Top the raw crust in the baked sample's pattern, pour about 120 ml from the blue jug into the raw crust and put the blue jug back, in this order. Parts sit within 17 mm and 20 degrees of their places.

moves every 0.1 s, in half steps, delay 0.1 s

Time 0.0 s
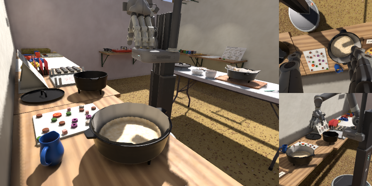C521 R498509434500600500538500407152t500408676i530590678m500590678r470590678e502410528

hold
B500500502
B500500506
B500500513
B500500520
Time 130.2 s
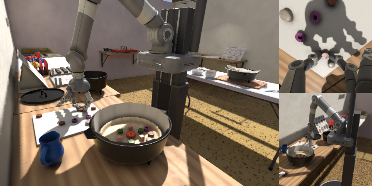C521 R423601451499600500403499524022t500475676i530620661m500521678r470622659e464441449

R516446491500498500500r500500499
R535440480501494502500i500502498
R561446466501492502500
R578454454502490499500
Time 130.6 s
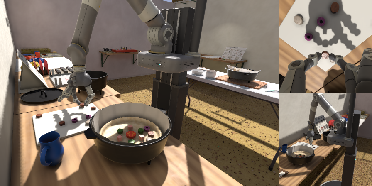C521 R427591448499600500403499522022t500475676i530619662m500521678r470617664e472433449

R585460450502490499500
R585462450500490500500
R585464450500490500500
R585466450502490499500
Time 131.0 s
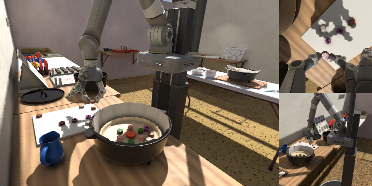C521 R448580437498600500401498514022t500475676i530618663m500521678r470616664e493421445

R586466449502490499500
R586466449499490498500
R586470449499490498500
R586474449502488499500
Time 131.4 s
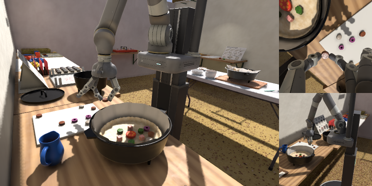C521 R464574427497600500400497508022t500475676i530618663m500521678r470616664e507416445

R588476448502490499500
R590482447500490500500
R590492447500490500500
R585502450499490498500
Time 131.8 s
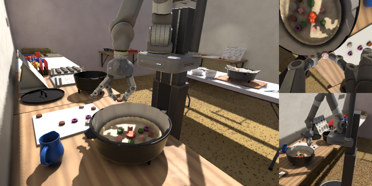C521 R484568416497600500400497500022t500475676i530618663m500521678r470616664e522412446

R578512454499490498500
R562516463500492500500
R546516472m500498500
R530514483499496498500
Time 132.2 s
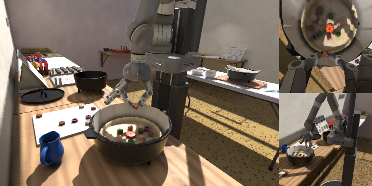C521 R502571405496600500400496492021t500475676i530618663m500520678r470616664e532414441

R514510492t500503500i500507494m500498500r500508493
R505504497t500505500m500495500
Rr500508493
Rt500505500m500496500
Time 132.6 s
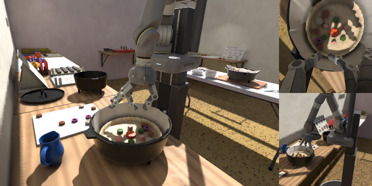C521 R505573403497600500400497491015t500478676i530623659m500517678r470620662e532415440

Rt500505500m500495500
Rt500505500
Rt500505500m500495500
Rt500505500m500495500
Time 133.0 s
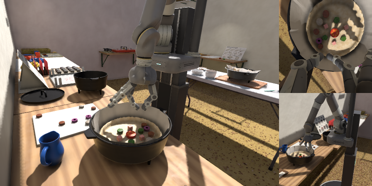C521 R505573403497600500400497491006t500483676i530624657m500512678r470622660e532415440

R504506500500502500500t500496500m500507500r500504496
R514522497500508500500t500495500m500508500
R522540494500512500500
R521554493498514501500r500503497
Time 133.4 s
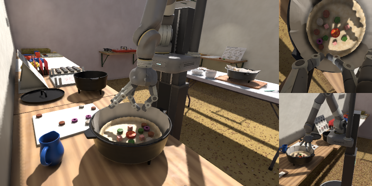C521 R507575403497600500400497494008t500483676i530625657m500514678r470622660e532416438

R516556496498516501500
R510546497500514500500
R505530497500510500500
R502518499r500503497
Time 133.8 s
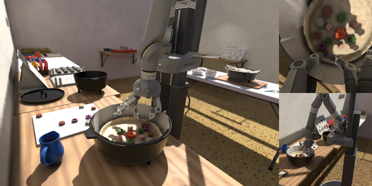C521 R510587402497600501400497506013t500480676i530625657m500517678r470621660e531424426

R501510502
hold
Rr500503497
hold
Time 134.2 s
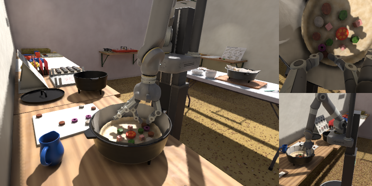C521 R511589402497600500400497507014t500480676i530625657m500517678r470619662e530425425

Rr500503497
R498502501r500503497
R498508501r500503497
R498510501r500507494
R498508501
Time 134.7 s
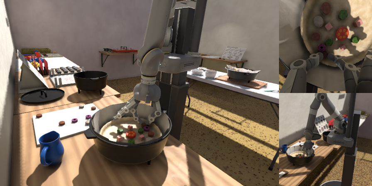C521 R510590402497600500400497507014t500480676i530625657m500517678r470617663e530426425

R494504501500496500500
R487500501500488500500r500503497
R481498499500482500500
R478500501500478500500
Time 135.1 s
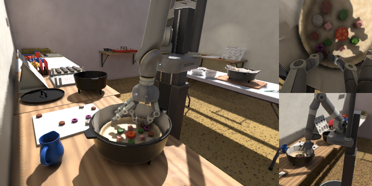C521 R508591402497600500400497499014t500480676i530625657m500517678r470624657e527426424

R478500501500478500500
R480500502500480500500
R485500502498484501500
R491500500
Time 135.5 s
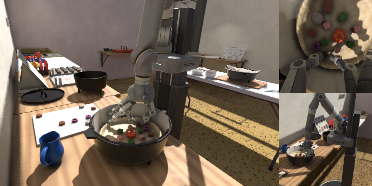C521 R504591402497600500401497485014t500480676i530625657m500517678r470625657e523426424

hold
hold
R503498501509502500500t500497500m500503500
R505496504515504498500t500491500m500509500
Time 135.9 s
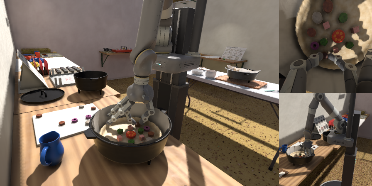C521 R503591403497600501401497483014t500480676i530625657m500518678r470625657e523427424

R506496503516504500500
R502496503514504501500
hold
R500498500504502500500
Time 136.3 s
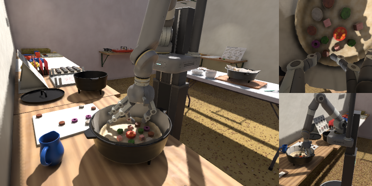C521 R504590403497599511401498486030t500472676i530625657m500526678r470625657e530428422

hold
R500500500500500500500
hold
hold
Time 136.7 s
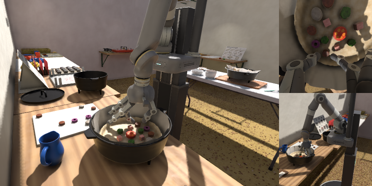C521 R504590403497599512401499486031t500472676i530625657m500526678r470625657e531429421

R500508500
R500518500
R498518501
R498512501
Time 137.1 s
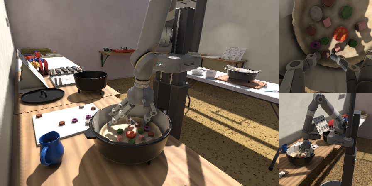C521 R504592403497599512401499486031t500472676i530625657m500526678r470625657e530430420

R500506500
hold
hold
Rt500504501m500495500
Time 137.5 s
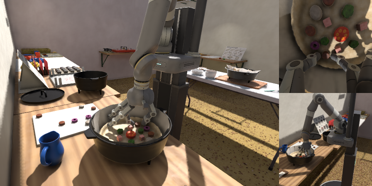C521 R504593404497599512401499486031t500472675i530625657m500526678r470625657e529431419

hold
Rt500504500m500495500
Rt500505500m500495500
Rt500506500m500495500
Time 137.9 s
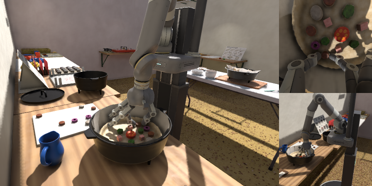C521 R504593404498599512401499486024t500474676i530625657m500522678r470625657e529431419

Rm500499500
Rt500502499i500499501m500497499r500498502
Ri500497502r500495504
Ri500496503r500494505
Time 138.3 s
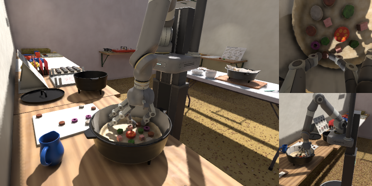C521 R504593404498599512401499486021t500476676i530624658m500520678r470624658e529431419

R498502501r500494505
Ri500495504r500496503
hold
hold
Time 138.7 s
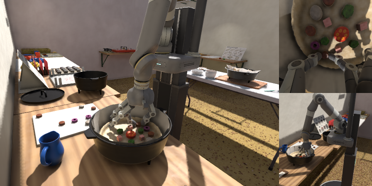C521 R504593404497599512401499486020t500476676i530619662m500519678r470617663e529431419

R499490498
R499480498500500500500t500501500
R500484500
R501494502t500501500
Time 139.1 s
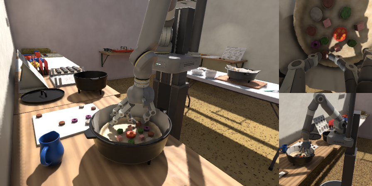C521 R504590403497599512401499486020t500476676i530617664m500519678r470616663e530429421

Ri500501499r500501499
hold
R500496500
R499486498i500501499r500501499
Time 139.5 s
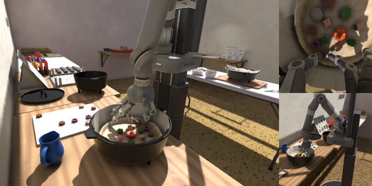C521 R504590403497599512401499486020t500476676i530617663m500519678r470617663e530429421

R499474498i500501499r500501499
R501458497
R499444498i500501499r500501499
R487428501
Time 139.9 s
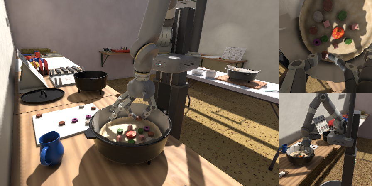C521 R504582403497599511401499486020t500476676i530618662m500519678r470618662e532425425

R470422503502502499500r500501500
R440440515502510499500i500501500r500501500
R410464527501520502500
R395484534501528502500
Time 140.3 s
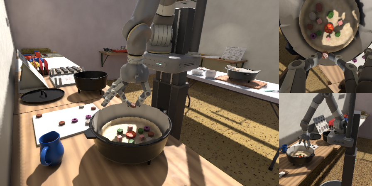C521 R494568405498599512400499491020t500476676i530620661m500519678r470620661e532417437

R394496536501534502500
R394504536501534502500
R394510536501534502500i500500499
R396518535501534502500
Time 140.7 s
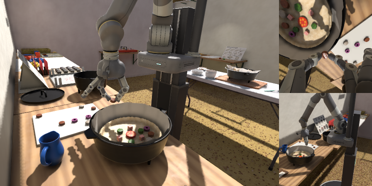C521 R471568413500599512401498516020t500476676i530619662m500519678r470619661e521418436

R399524533499534503500i500501499
R411528529490530506500
R425530526479526512500
R431532525475524516500
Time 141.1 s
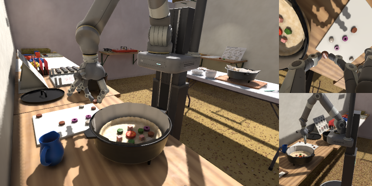C521 R450573419501600507408498540020t500476676i530620660m500519678r470619661e507424432

R435530523474524519500e439502534
R444526520479520516500e445502537
R456520515485516515500e445500545
R462518514485514515500e442498556
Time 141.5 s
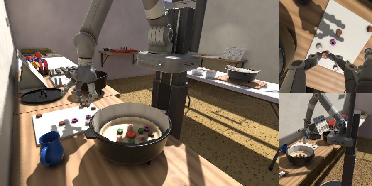C521 R436580424489599492417495555020t500476676i530620661m500519678r470619661e493425438

R467516511486512512500e442500560
R474514510489508509500e447502562
R477512508492508507500e448504566
R479510507493508508500
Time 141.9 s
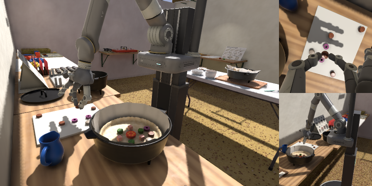C521 R429584427480597485423494563020t500476676i530620661m500519678r470619661e478426453

R479510507493508508500
R479510507492508507500
R474514507491508509500
R467516511491510512500
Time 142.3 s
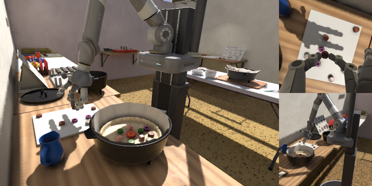C521 R424586428474595482426493567020t500476676i530620661m500519678r470619661e470428464

R464518513489512513500
R463520512487512514500e446544580
R469520510483510519500e448556587
R478520510480508525500
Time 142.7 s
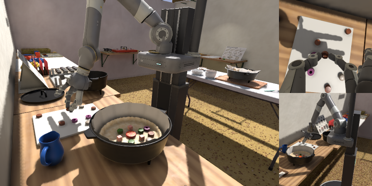C521 R416590430463590477433491574020t500476676i530620661m500519678r470619661e458436481

R483518510476506532500
R483516507476504534500
R487518505477502533500
R489522504477502533500
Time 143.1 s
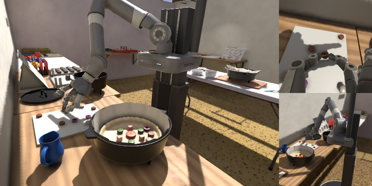C521 R411593432443574466439489578019t500476676i530620661m500519678r470619661e447454503

R490524506477502533500
R491526508479502532500
R494526506483500530500
R497524504485496527500
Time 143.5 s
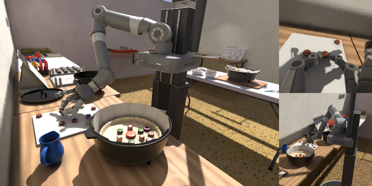C521 R408597433427553457443487581019t500476676i530620661m500519678r470619661e442479518

R497524504489496518500
R497524502494498510500
R498516501
R500506500498500501500
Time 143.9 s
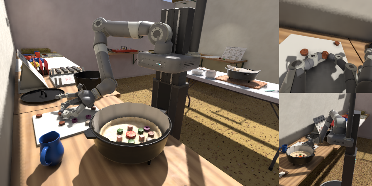C521 R407602433422541452443486581019t500476676i530620661m500519678r470619661e441495524

hold
hold
R500502500501500497500
R502504499500500496500
